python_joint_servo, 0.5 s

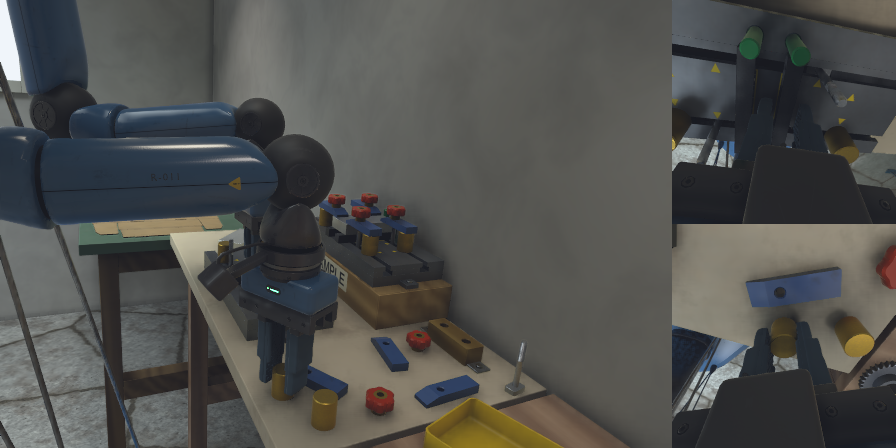R joints 12 -17 111 0 -94 -42, 322 -267 740, 0 0 -100, 50 -87 0, 25. L joints -37 1 98 4 -97 37, 370 -21 765, 0 -8 -100, -1 -100 8, 23. Torso joints 671. Base. Camera 141 -702 1046, 45 85 -27, 89 -45 8
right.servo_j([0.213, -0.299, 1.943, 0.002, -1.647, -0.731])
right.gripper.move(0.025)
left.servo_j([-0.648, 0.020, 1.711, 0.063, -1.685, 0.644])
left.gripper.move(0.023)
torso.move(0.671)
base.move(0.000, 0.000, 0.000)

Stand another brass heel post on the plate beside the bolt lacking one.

right.servo_j([0.133, -0.282, 2.036, 0.002, -1.757, -0.678])
right.gripper.move(0.000)
left.servo_j([-0.613, 0.009, 1.831, 0.067, -1.794, 0.617])
